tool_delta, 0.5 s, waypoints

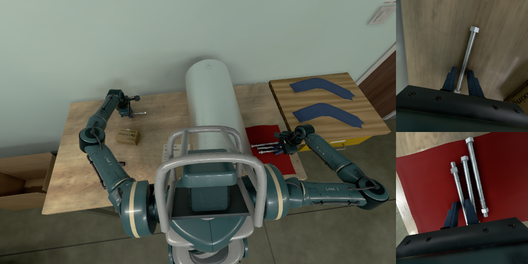R 407 913 391, -26 97 -2, -9 0 100, 17. L -419 913 638, 0 99 16, 13 16 -98, 26. Base. Camera 1728, -1 87 49, 100 1 0

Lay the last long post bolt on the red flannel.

R516501444500500500500 L500500502500500500474 B500500500
